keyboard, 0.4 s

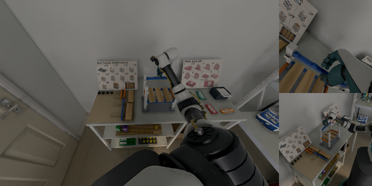R 161 436 621, 0 100 -10, -4 10 99, 17, tips 15 30 125, 24 63 125, 6 63 125, -10 43 56, -22 42 51. Base. Camera 712, 0 71 70, 100 0 0

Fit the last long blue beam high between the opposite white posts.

> a44 r30 s23 q11 l1 middle 0 1 1 ring 0 -4 6 little 1 -2 7
